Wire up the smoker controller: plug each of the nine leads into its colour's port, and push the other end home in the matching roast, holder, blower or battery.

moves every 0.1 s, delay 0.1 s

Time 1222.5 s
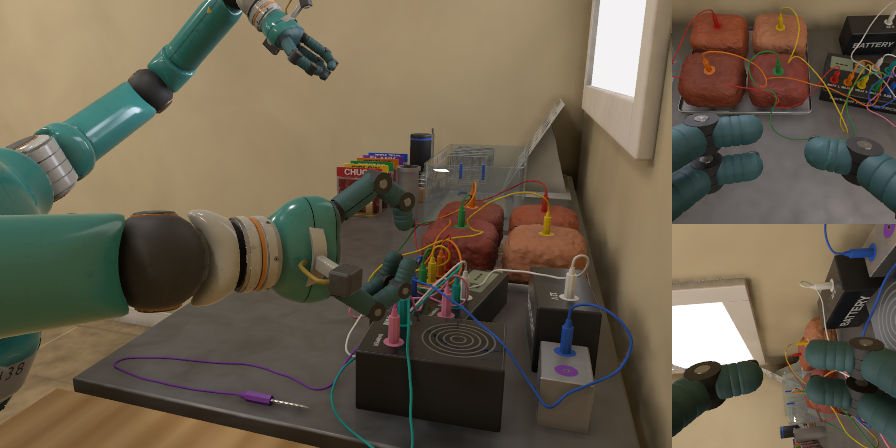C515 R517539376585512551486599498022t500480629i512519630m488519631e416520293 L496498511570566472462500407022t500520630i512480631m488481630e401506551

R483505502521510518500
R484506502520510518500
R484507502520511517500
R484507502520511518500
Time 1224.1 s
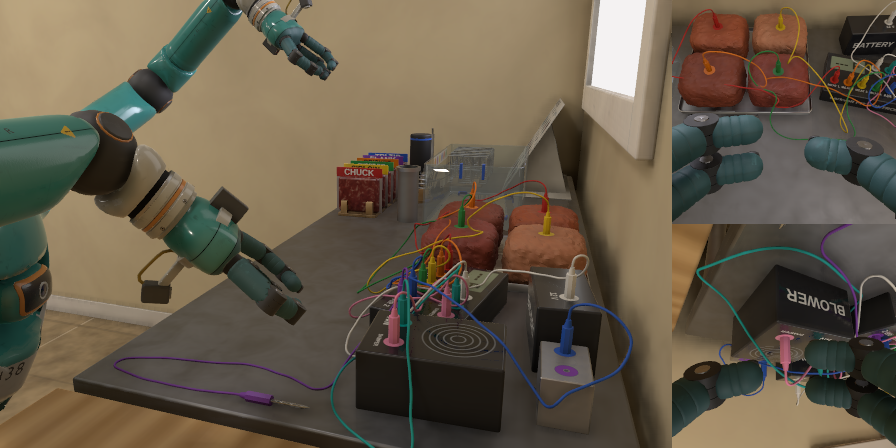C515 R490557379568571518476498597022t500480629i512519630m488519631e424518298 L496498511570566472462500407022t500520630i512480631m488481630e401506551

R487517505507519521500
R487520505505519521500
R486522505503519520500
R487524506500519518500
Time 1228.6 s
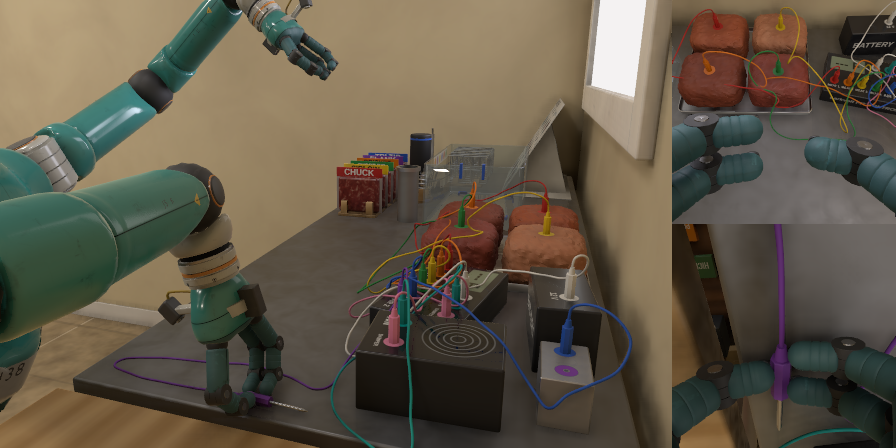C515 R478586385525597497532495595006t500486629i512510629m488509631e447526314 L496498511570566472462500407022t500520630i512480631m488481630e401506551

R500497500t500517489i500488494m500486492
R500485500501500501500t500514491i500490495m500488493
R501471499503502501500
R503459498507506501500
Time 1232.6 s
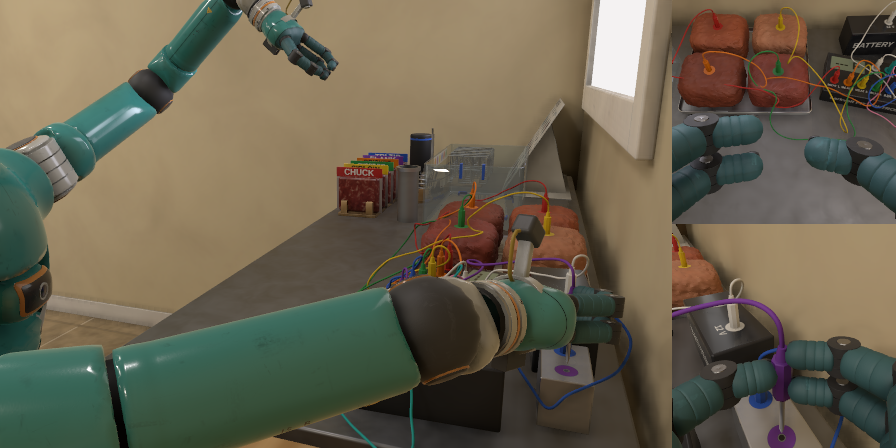C515 R559556377572522566568493427004t500488630i512509631m488509631e447544312 L496498511570566472462500407022t500520630i512480631m488481630e401506551

R500508500
R500506500
R500504500
hold
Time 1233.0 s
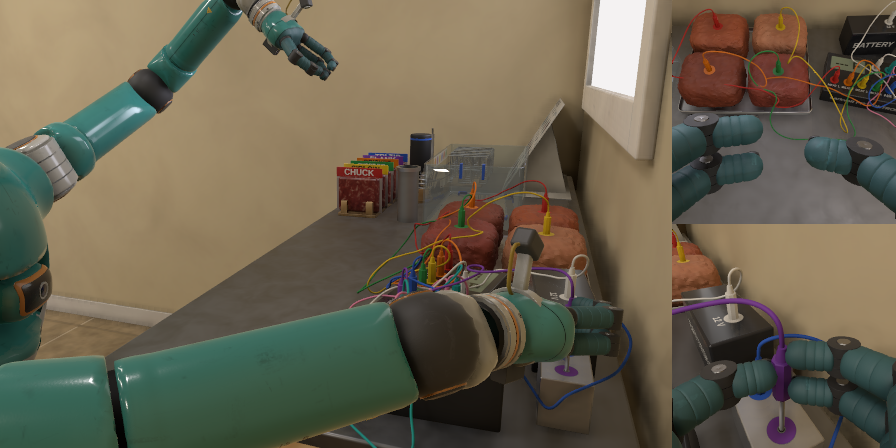C515 R559559377572522566568493427004t500488630i512509631m488509631e447545313 L496498511570566472462500407022t500520630i512480631m488481630e401506551

hold
R500501500
R500505500
R500509500
R500510500
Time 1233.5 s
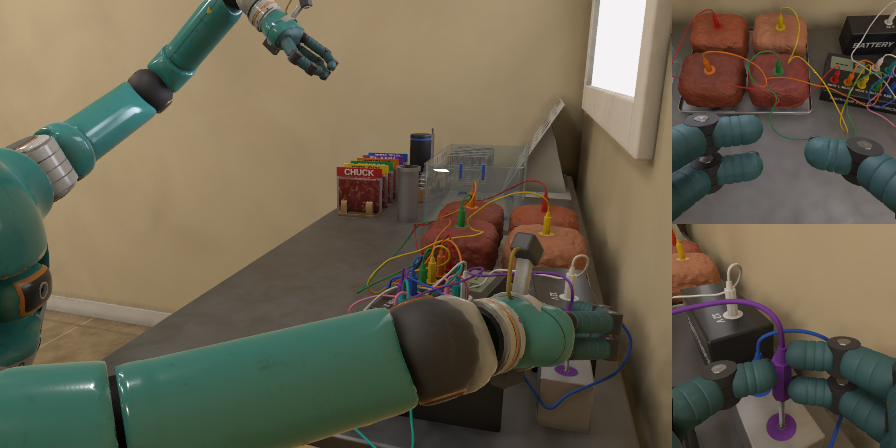C515 R559560377572522566568493428004t500488630i512509631m488509631e447546313 L496498511570566472462500407022t500520630i512480631m488481630e401506551

R500511500
R500513500t500517488i500487492m500485491
R500515499500500501500t500519487i500485491m500483490
R500511499t500520485i500484490m500482489
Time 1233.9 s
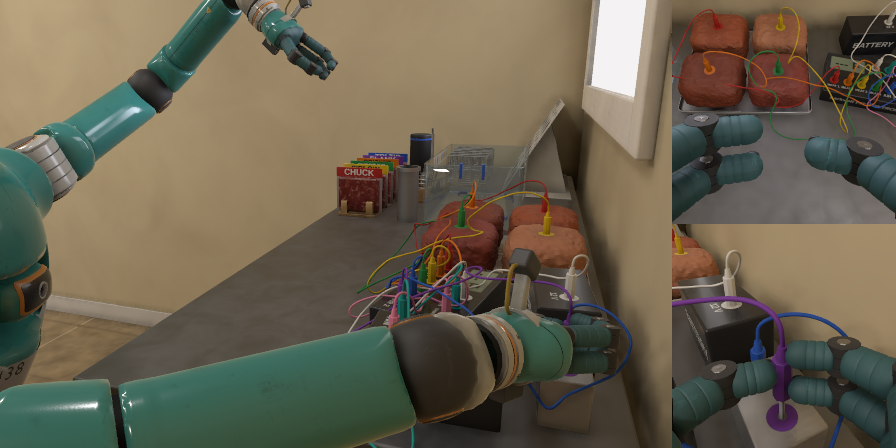C515 R559564377572521566568493427004t500488630i512509631m488510631e447549313 L496498511570566472462500407022t500520630i512480631m488481630e401506551

Rt500521484i500483489m500481488
Ri500483488
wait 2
R501505500t500519485i500485489m500483489
R501501501t500510492i500494494m500492494
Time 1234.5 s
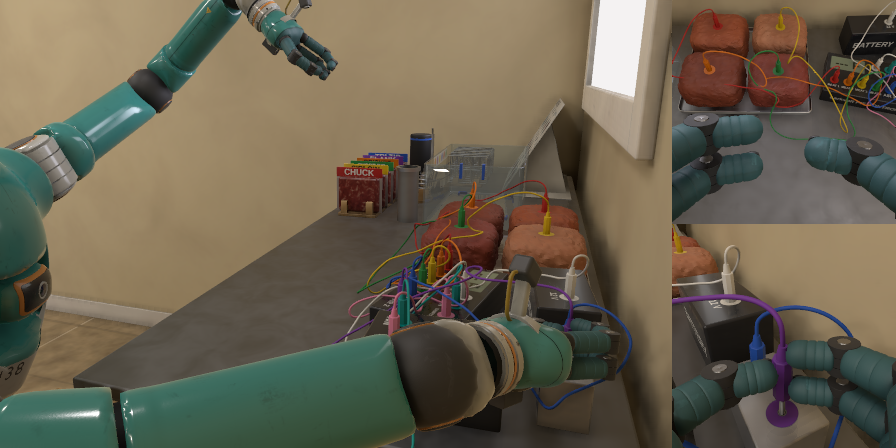C515 R559564377572521566568493427004t500488630i512509631m488510631e447550313 L495498511570566472462500407022t500520630i512480631m488481630e401506551

R501500500t500498498i500504498m500503498
R501500500t500494500i500508499m500507499
R501500501499501504500t500493501i500509501m500508500
R501500502498501507500t500493501i500508501m500507501
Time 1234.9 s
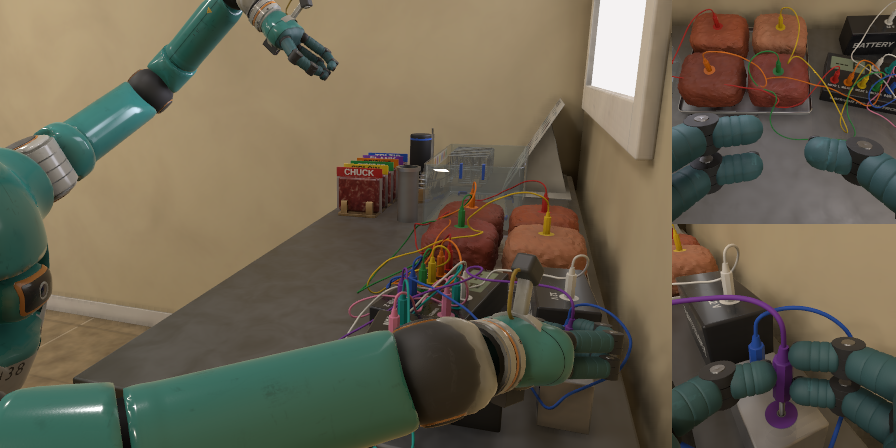C515 R560564377572522566568493427008t500486629i512512629m488511630e447549313 L496498511570566472462500407022t500520630i512480631m488481630e401506551

R502498502498501508500t500498500i500503501m500503501
R502500501498501509500
Ri500499500
hold
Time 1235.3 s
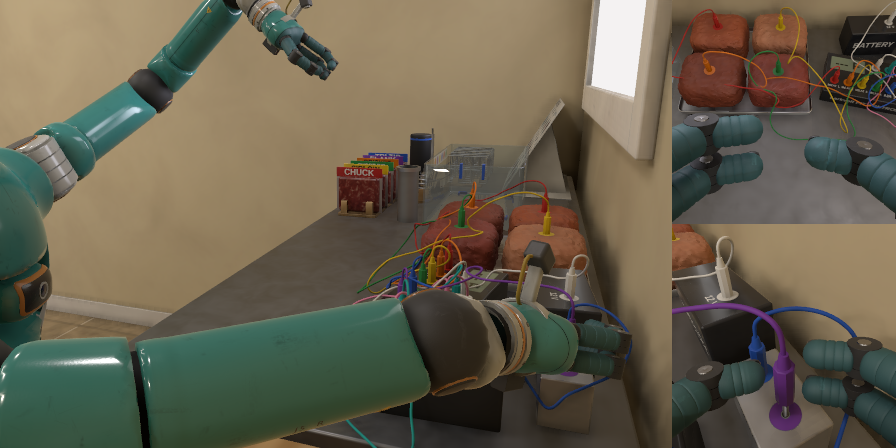C515 R560564378570532564568499426020t500481630i512518631m488518631e449542315 L496498511570566472462500407022t500520630i512480631m488481630e401506551

Ri500499500
hold
Rt500504500i500496500m500495500
Rt500505500i500495500
Ri500495500m500495500
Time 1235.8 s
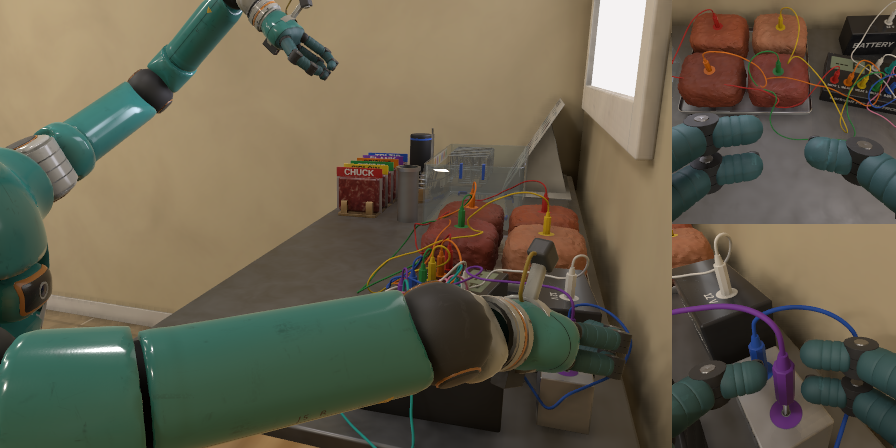C515 R560565378570533564568500426018t500482629i512517631m488517631e449541315 L496498511570566472462500407022t500520630i512480631m488481630e401506551

Rt500503500i500495500m500494500
Rt500501500i500495500m500494500
Rt500498500i500495500m500499499
Ri500495500
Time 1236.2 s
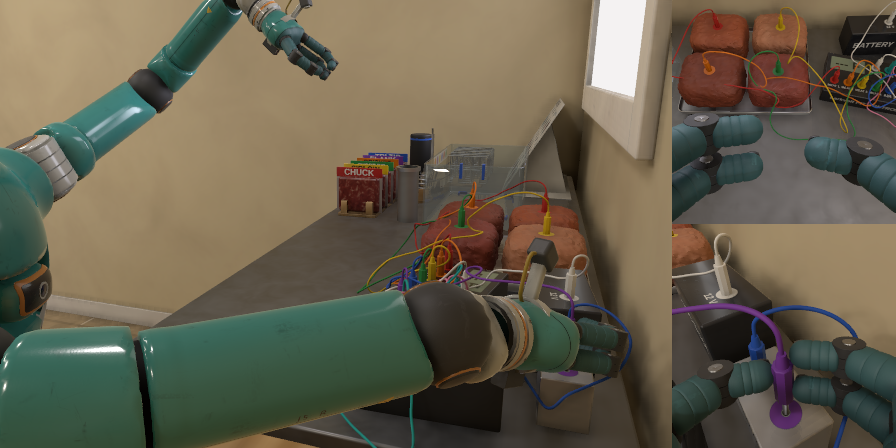C515 R560564378570533564568500426008t500486630i512511631m488511632e449541315 L496498511570566472462500407022t500520630i512480631m488481630e401506551

Rt500505497i500498498m500495497
Rt500513493i500493495m500489495
Rt500514492i500492494m500488494
Rt500513492i500491494
Rt500514491i500489493m500486492
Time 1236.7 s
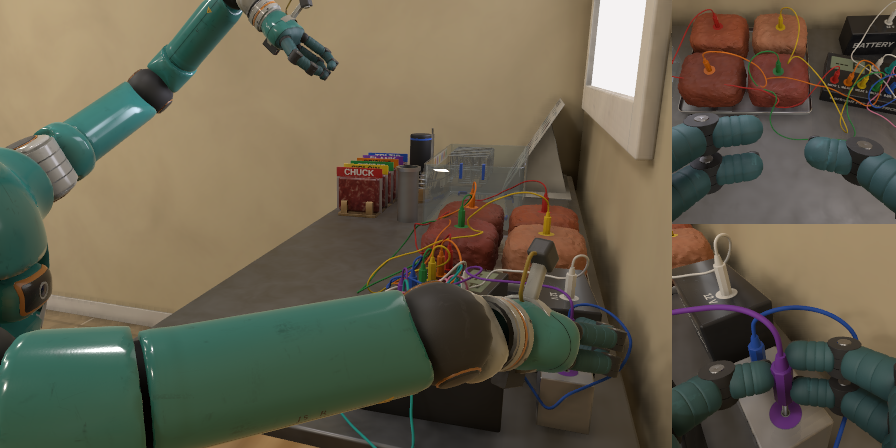C515 R560564378570533564568500426005t500487629i512509630m488510630e449541315 L496498511570566472462500407022t500520630i512480631m488481630e401506551

Rt500515489i500488492m500485491
Rt500517488i500487491m500483489
Rt500518488i500486491m500482489
Rt500517488
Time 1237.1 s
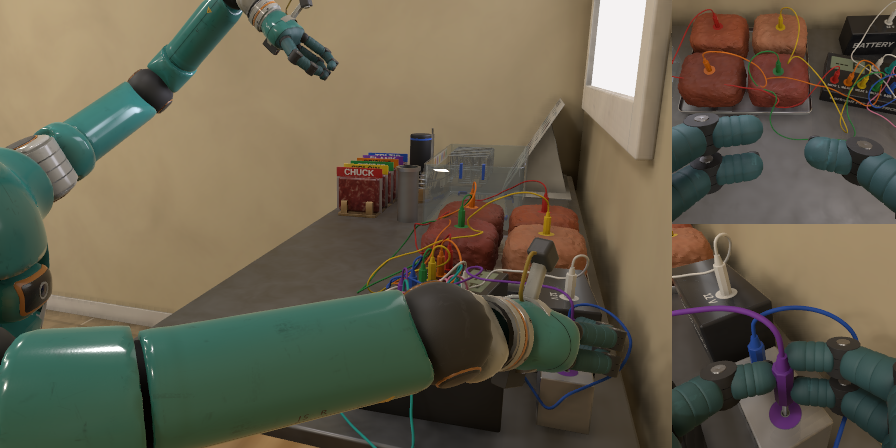C515 R560564378570533564568499426004t500488628i512508630m488510630e449541315 L496498511570566472462500407022t500520630i512480631m488481630e401506551

hold
Rt500518487i500485490
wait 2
R500505500
R500509500
R500513500
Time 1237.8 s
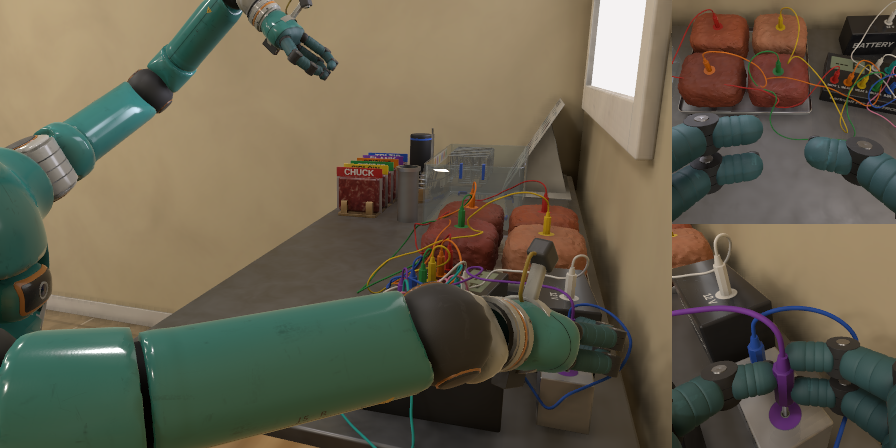C515 R560565378570533564568499426004t500488628i512508629m488510630e449542315 L496498511570566472462500407022t500520630i512480631m488481630e401506551

R500518500500500502500
R499522500499500503500
R499523499499500503500
R499520499499500503500e499503500
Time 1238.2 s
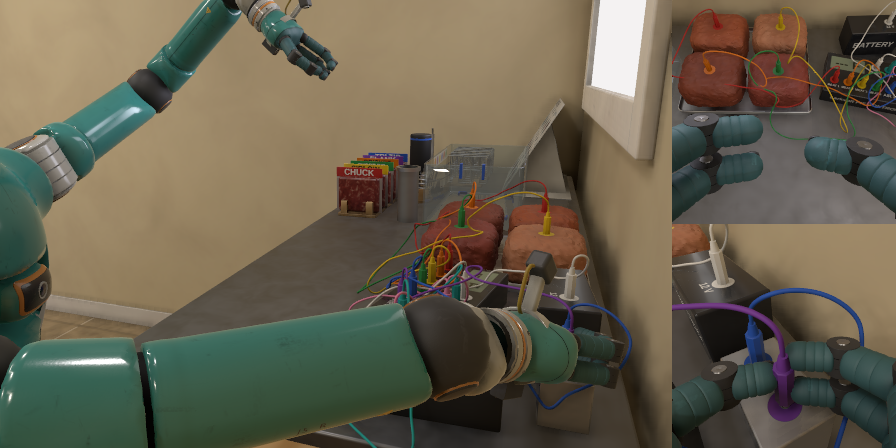C515 R560567378570533563567499426003t500489628i512508629m488510630e450543316 L495498511570566472462500407022t500520630i512480631m488481630e401506551

R499520499e499503500
R498521498499500503500
R498525498
R498526498
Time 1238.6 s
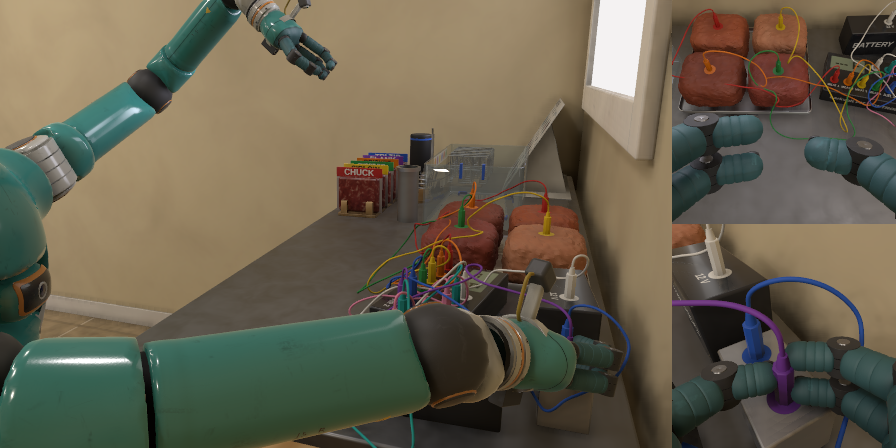C515 R560570378570534563567499426004t500489628i512508629m488510630e450543316 L495497512570566472462500407022t500520630i512480631m488481630e401506551

R498524498
R499519499499499502500
R499512499500499501500
R499506499501499501500
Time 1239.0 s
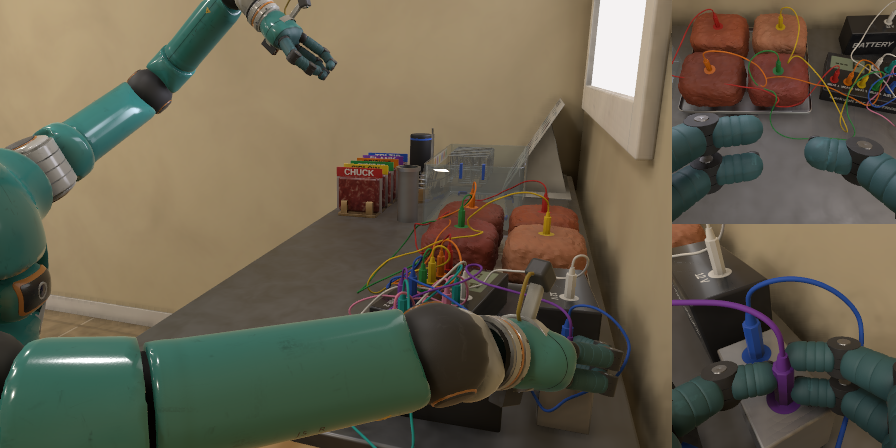C515 R560570378570534563567499426004t500489628i512508629m488510630e450543316 L495498512570566472462500407022t500520630i512480631m488481630e401506551

R500501499502500500500
R500500499
R500500499
hold
hold
